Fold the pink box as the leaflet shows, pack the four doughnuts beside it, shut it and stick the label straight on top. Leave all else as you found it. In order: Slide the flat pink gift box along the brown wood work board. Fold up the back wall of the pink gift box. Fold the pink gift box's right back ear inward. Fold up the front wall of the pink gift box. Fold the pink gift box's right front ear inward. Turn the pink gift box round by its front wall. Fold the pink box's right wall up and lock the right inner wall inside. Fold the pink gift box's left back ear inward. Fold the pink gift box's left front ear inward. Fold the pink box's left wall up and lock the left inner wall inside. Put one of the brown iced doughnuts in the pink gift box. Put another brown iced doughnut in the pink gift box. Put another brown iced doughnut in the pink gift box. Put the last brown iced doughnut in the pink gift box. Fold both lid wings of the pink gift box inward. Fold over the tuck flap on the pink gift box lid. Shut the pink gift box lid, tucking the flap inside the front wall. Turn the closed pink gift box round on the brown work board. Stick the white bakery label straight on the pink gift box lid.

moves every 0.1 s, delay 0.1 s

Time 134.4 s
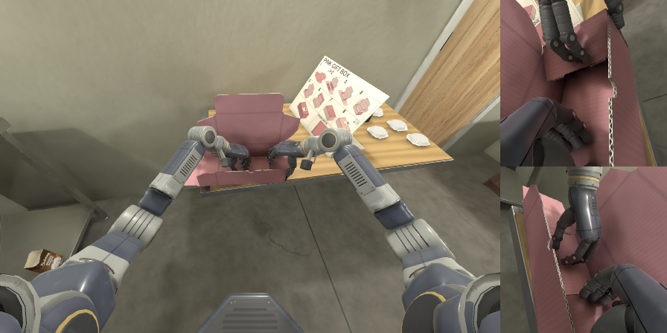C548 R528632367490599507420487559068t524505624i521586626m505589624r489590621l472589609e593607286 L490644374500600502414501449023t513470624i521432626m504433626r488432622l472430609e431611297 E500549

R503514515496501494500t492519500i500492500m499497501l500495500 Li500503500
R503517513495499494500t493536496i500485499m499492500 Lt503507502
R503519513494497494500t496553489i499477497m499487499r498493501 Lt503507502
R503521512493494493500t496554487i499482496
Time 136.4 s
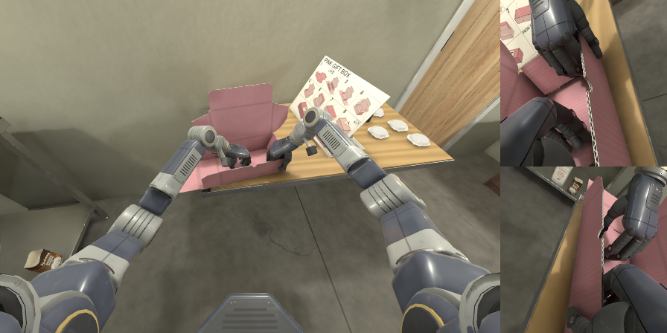C548 R530642374509600502400509505000t529546619i519559624m505565624r488570621l473565610e580592306 L490644374500600501414501450026t516474624i521432625m504433625r488432622l472430609e431610297 E500549

R508505502498498504500t487494503i501499501m500500501r500500501
R507504502498499503500t488498501i501497500m500498500r500499500l500497499 Li500501500
R506504502498499502500t489500500i501496499 Li500501500
Rt489502500i501494499m500497500r500498499l500497499
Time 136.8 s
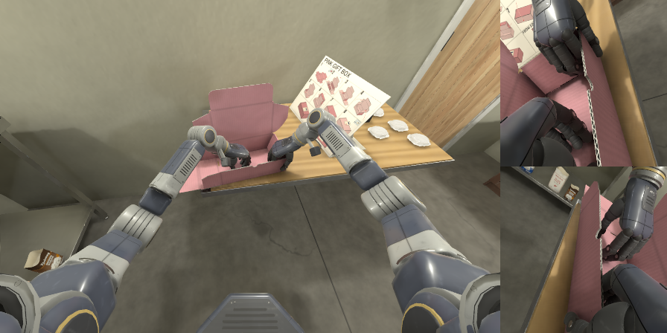C549 R531642374504600501400504505005t528542621i519560625m504564625r488570622l472565610e580593305 L490644373500600501414501450025t516472625i521432625m504433625r488432622l472430609e431610297 E500549

Rt489503499m500498499
Lt500507501
Rt489505498i501492498m500498499l500498500
hold
Rt490507498i501491497m500498500r500499500
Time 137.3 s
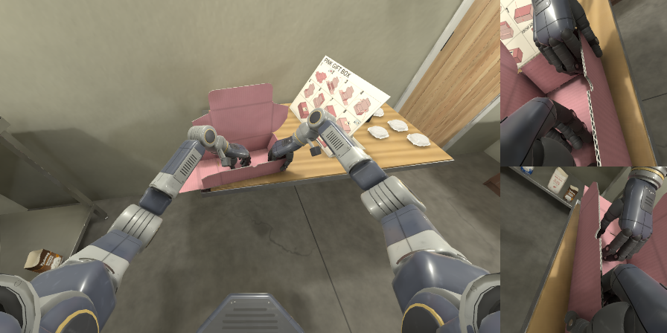C549 R531642374503600500400503505002t528544621i519560625m504562624r488569621l472565609e580593305 L490644373500600501414500450025t515473624i521433625m504433625r488432622l472430609e431610297 E500549

Lt500507501
R506504502499495500500t489505498
R504504503499488500500t488497501i501496499m500501500r500498500l500500499
R503504504499483499500t487488503i501502500m500502501r500497501l500502500 Lm500501500
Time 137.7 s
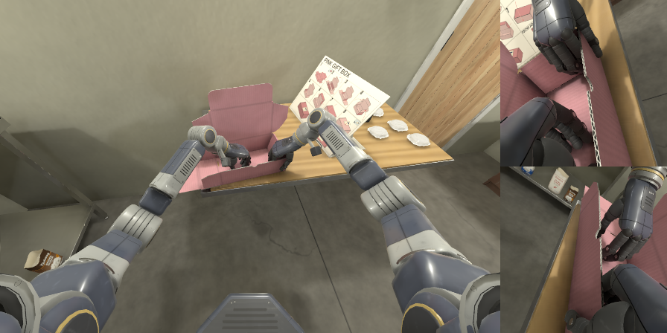C549 R531642374503600501400503503001t528545621i519561625m504561624r488568621l472564610e580593305 L490644373500600501414500449025t515473624i521433625m504433625r488432622l472430609e431610296 E500549

R502504503499481499500t486485504i501504501m500503501
R501504502499480499500t483485503l500502500
R498503502499480498500t482492500i502502500
R497503502500480498500t481495500i503501500
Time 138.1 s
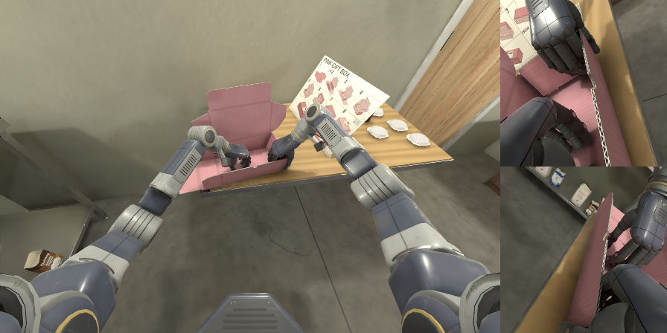C549 R531642376504600502402504481020t528530624i519564625m504564625r488565622l472566609e572587310 L490644373500600501414501449025t515474624i521433625m504434625r488432622l472430609e431610296 E500549

R496503500500480498500t480500499
R497502499500488498500t479502498i504502500m500503500r500503500l500503500
R500502498500503499500t489505498 Lm500499500
R503502496500513500500t493505498i503506500m500505500r500505500l500505500
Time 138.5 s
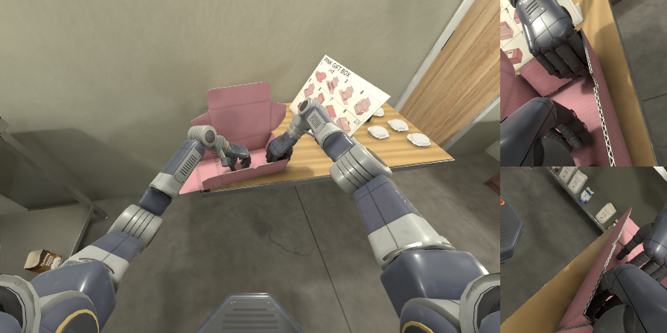C549 R530642376505600502408506461032t511518625i520566625m504565625r488566622l472567609e559578315 L490644373500600501414501450025t515474624i521434625m504434625r488432622l472430609e431610296 E500549

R503502495500517500500t498505499i502506501m500503500e536521486 Lt500505502
R502502494500517499500t502501499i502509501m500504500r500505500l500505500e532517485
R500502493500518499500t506499500i501508500m500503499 Li501500501
R499502493500518500500t508496501i501511500m500505500r500505500l500505500
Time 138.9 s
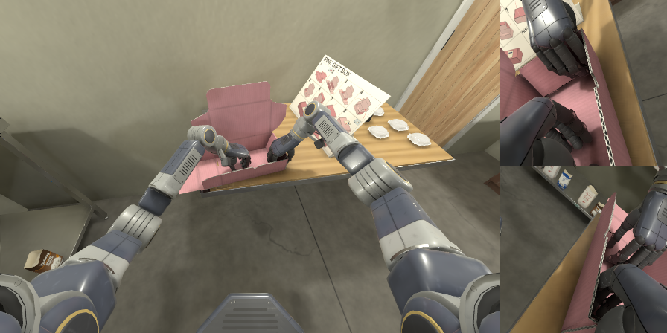C549 R532642376506600501402506483033t506522623i522569625m504571626r487571622l473573609e572586310 L490644373500600501414500450025t515473625i521433625m504433625r488432622l472430609e430610296 E500549

R499502493500517500500t507496501i501510500m500504500r500504499 Lt499506501i500501500
R500501494500513500500t505495501i500510500m500505500r500506499l500505500 Li500500499
R501501496500507500500i500507500m500503500
R502502499500501500500t501496500i500505500m500503500r500503500l500504500 Li500499500
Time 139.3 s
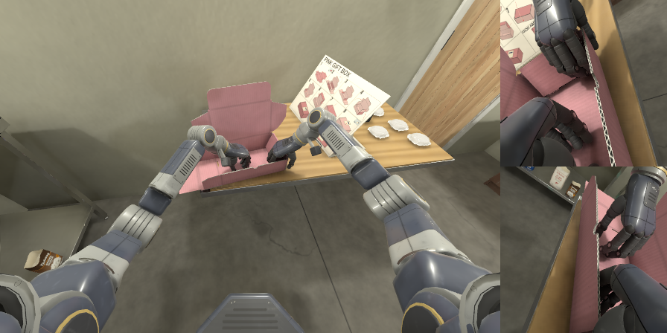C549 R532642373506600500400506507046t514518624i522581625m504577625r487579621l473578609e581593304 L490644373500600501414500449025t515473625i521434625m504433625r488432622l472430609e430610296 E500549

R502501503500495500500i500503500l500502500
R502501507499490500500t500501500i499496500m500499500l500499500
R501501510499486499500
R499501512500485499500t500501500i499497500m500499500l500497500
